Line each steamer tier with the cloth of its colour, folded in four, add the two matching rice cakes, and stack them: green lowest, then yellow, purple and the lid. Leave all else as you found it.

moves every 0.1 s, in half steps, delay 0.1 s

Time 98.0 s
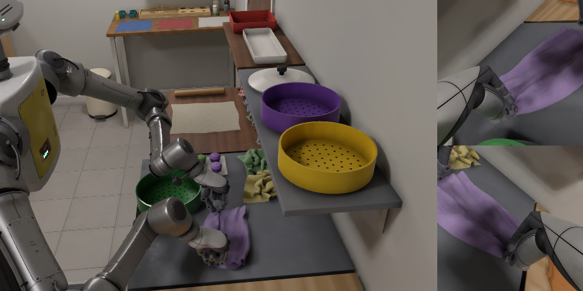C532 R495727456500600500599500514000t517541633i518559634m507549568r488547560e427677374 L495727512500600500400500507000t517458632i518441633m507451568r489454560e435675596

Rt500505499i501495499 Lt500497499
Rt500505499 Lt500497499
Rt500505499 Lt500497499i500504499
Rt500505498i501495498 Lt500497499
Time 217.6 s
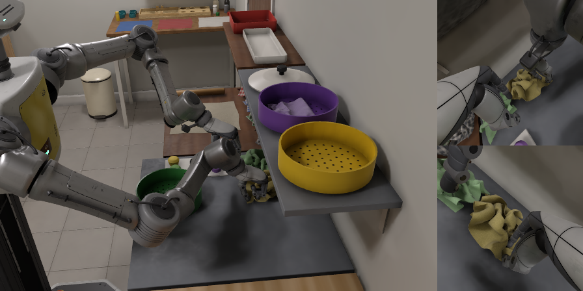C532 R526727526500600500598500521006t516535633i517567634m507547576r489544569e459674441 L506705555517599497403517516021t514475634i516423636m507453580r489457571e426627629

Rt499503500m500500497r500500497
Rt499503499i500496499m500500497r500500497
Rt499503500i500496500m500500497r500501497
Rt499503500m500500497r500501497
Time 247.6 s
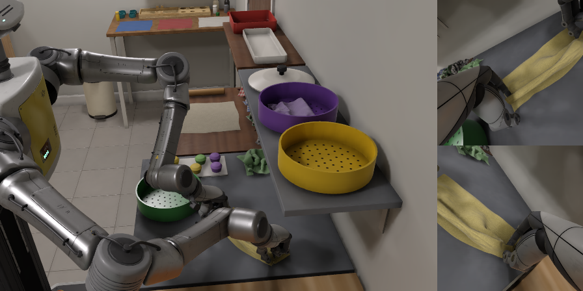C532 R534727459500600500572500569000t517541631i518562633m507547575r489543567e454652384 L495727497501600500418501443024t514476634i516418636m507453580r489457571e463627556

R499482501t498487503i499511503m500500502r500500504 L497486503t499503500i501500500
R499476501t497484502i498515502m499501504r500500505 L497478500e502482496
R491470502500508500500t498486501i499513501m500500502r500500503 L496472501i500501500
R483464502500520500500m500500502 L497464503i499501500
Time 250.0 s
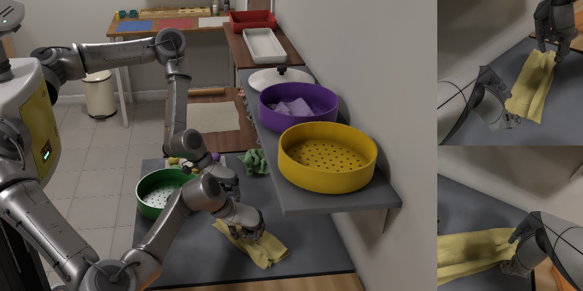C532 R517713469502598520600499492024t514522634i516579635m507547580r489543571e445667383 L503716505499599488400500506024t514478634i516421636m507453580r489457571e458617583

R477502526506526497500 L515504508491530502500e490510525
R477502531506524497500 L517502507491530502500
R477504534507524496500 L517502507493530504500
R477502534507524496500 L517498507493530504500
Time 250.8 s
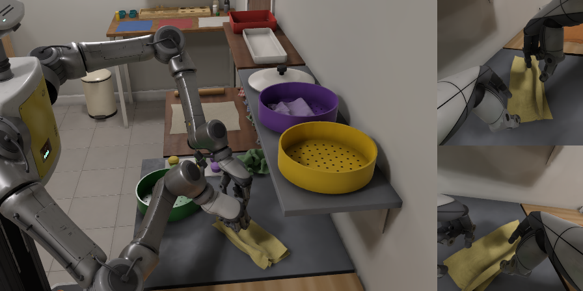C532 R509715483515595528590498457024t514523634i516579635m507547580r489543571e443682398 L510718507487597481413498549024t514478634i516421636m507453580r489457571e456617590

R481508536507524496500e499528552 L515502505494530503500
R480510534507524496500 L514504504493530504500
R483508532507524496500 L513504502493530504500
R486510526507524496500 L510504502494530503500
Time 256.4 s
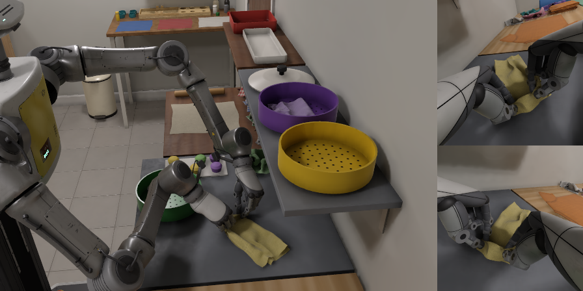C532 R504727495527591530573500432000t517542632i518559634m507548568r489547560e438695417 L515727506476595481437500578000t517457633i518440634m507452568r489454561e460624578

Rt499504499i500496499 Lt500496499i500506498
Rt500504499 Lt500495499
Rt500504499 Lt500495499
Rt500505499 Lt500495498
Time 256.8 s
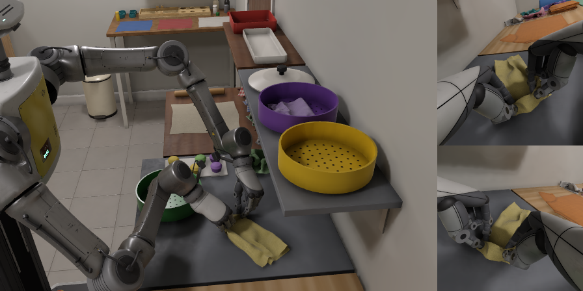C532 R504727495528591530573500432000t517542633i518559634m507548568r489547560e438695417 L515727506476595481437500578000t517458633i518441634m507452568r489454561e460624578

R500502500t500505499i501495499 Lt500495498
Rt500505499 Lt500495498i501507498
Rt500505498 Lt500495499
Rt500506498i501494498 Lt500495499
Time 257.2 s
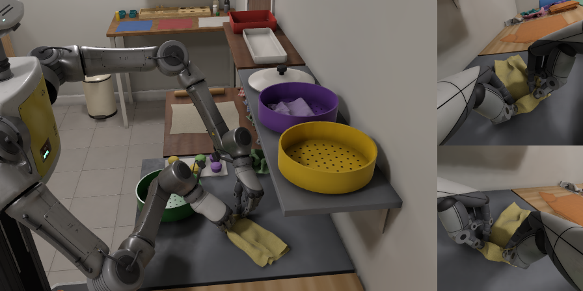C532 R504727495528591530573500432000t517543633i518558634m507548568r489547560e438695417 L515727506476595481437500578000t517458633i518441634m507452568r489454561e460624578

R497498500t500509497i501491497 L497500500t500491497i501509496
R497494500t500510497i501490496 L497496500t501490497i502511496
R500488500t501511497 L497490500t501490497
R500484500t501511496i502490496 L497484500t501490497
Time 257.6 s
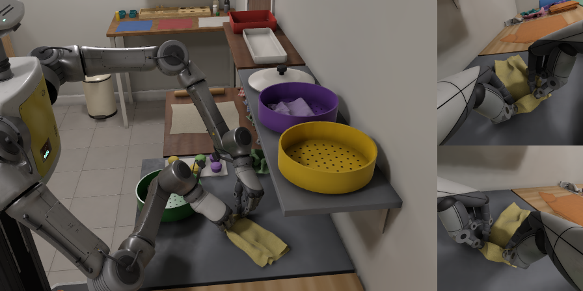C532 R504727495527591530573500432000t517543633i518558634m507548568r489547560e438695417 L515726506476595481437500578000t517457633i518441634m507452568r489454561e460624578

R497480500t501511496 L497480500t501490497
R496478498t501511496i502489496 L497478500t501490497
R496474498t501511496e511490501 L499474499t501489497i502512496
R496470498t501511496e513488499 L499470499t501489496
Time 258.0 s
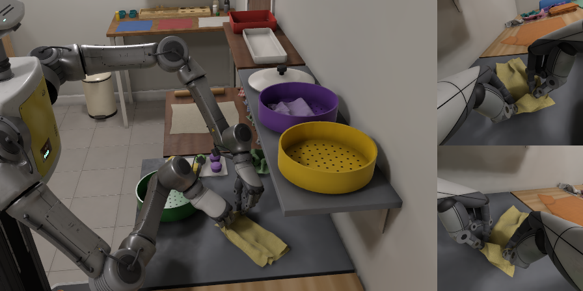C532 R504723495527591530573500432000t517543633i518558634m507548568r489547560e439695417 L515723506476595481437500578000t517457633i518441635m507452568r489454561e460621579

R496476498t501511496 L499476499t501489496
R497486500t501511496 L499488499t501488496i502513495
Rt501511496 Lt501488496
Rt501511496 L497498500t501488496
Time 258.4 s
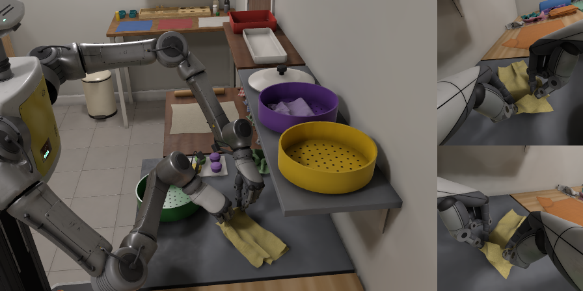C532 R504719495527591530573500432000t517543633i518558635m507548568r489547560e441693417 L515719506476595481437500578000t517457634i518441635m507452568r489454561e460617579

Rt501511496 Lt501488496
R494492497497500497500t501511496 L494490497499498499500t501488496
R491480490496496496500t501511496 L489478491496496496500t501488496
R485470484495494494500t501511496 L485468487495494494500t501488496
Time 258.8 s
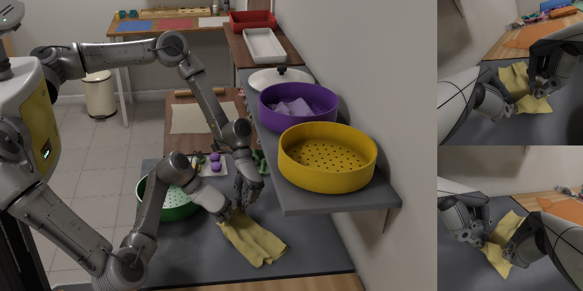C532 R503718494528591529573499432000t517543633i518558635m507548568r489547560e441693417 L515718505477595480437501577000t517457634i518441635m507452568r489454561e459617580

R485466481493492493500t501511496 L482466486493494493500t501488496
R487466482493492493500t501511496 L484468485492492494500t501488496
R490466482493492493500t501511496e512480478 L487468485492492494500t501488496
R492466483492492494500t501511496 L487468485493490493500t501488496
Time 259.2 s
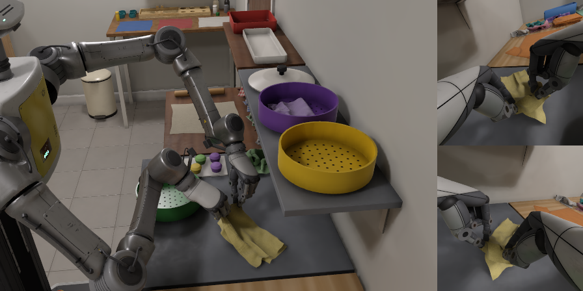C532 R501711490531591527577492436000t517543633i518558635m507548568r489547560e441691413 L512711502483595474433508574000t517457634i518441635m507452568r489454561e457616587

R492466483493490493500t501511496 L487466485493490493500t501488496
R492472485495492494500t501511496 L488472489495492494500t501488496
R495486491t501511496 L493484495t501488496
Rt501511496 Lt501488496
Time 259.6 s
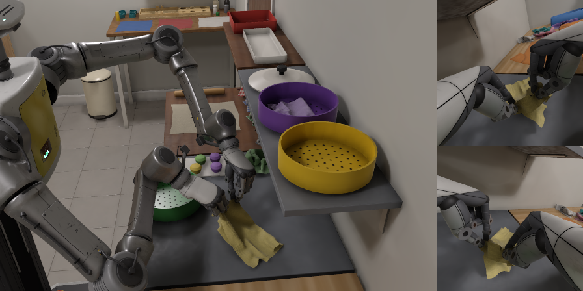C532 R500705487534591524580486441000t517543633i518558635m507548568r489547560e443688408 L510705499489595470429514569000t517457634i518441635m507452568r489454561e454617594

Rt501511496 Lt501488496
Rt501511496 Lt501488496
Rt501511496 Lt501488496
Rt501511496 L496498498t501488496
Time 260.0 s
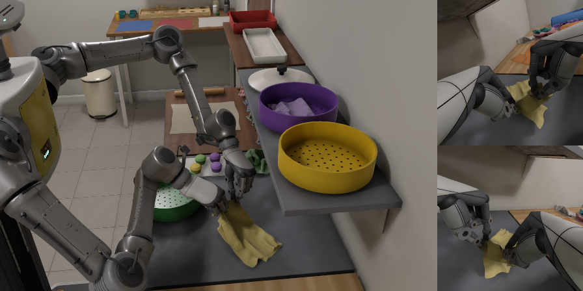C532 R500705487534591524580486441000t517543633i518558635m507548568r489547560e443688407 L511705499489595469429514569000t517457634i518441635m507452568r489454561e454618594

R497496500t501511496 Lt501488496
Rt501511496 Lt501488496
Rt501511496 Lt501488496
Rt501511496 Lt501488496
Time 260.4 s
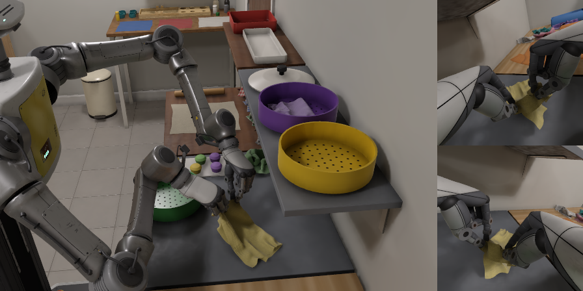C532 R500705487534591524580486441000t517543633i518558635m507548568r489547560e443688407 L510705499489595469429514569000t517457634i518441635m507452568r489454561e454618594

Rt501511496 Lt501488496
R500500503t501511496 L499500501t501488496i502514495
R505506512496504496500t501511496 L505508509496504496500t501488496
R512516522492508491500t501511496 L515516519492508491500t501488496
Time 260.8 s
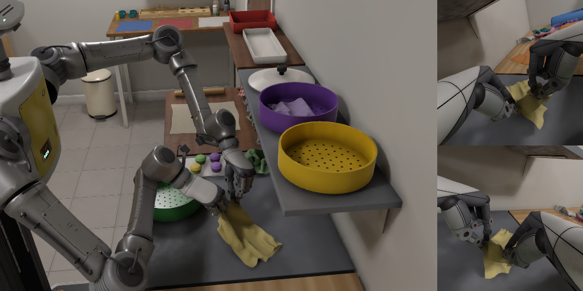C532 R500705487534591524580486441000t517543633i518558635m507548568r489547560e443688408 L511705499489595469429514569000t517457634i518441635m507452568r489454561e454618594

R516522529491508490500t501511496 L520522525491510490500t501487495
R517524531492508491500t501511496 L523526525491510490500t501487495
R517526525500508497500t501511496e507504537 L522528521497508497500t501487495
R519530521507508505500t501511496e503504530 L522530518505506506500t501487496
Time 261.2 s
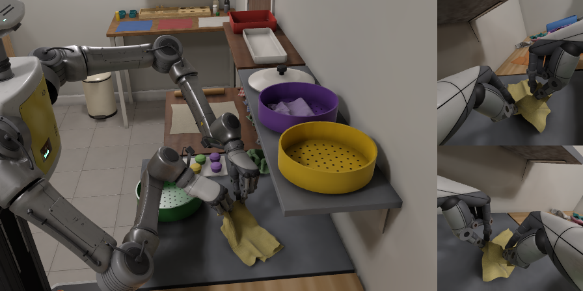C532 R504710493541590516575477437000t517543633i518558635m507548568r489547560e445689416 L515711504493593464436523573000t517458634i518442635m507452568r489454561e452627598

R518532516510508508500t501511496e499506525 L522528512509506510500t501487496
R515532513511508509500t501511496 L519530509511506509500t501487495
R512528511511506509500t501511496 L515528508511506509500t501487495
R510524508511504509500t501511496 L512526508511504509500t501487495
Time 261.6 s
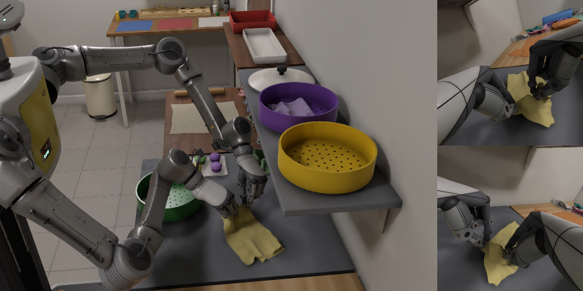C532 R508717497537591520572486432000t517543633i518558635m507548568r489547560e445690421 L520717507485594471438514577000t517458634i518442635m507452568r489454561e456626589

R507522507510502508500t501511496 L510522505510504508500t501486495
R506522503510502508500t501511496 L507520502510504508500t501486495
R504520502510502508500t501511496 L504520502510502508500t501486495
R503518500510502508500t501511496 L503518500511502506500t501486495
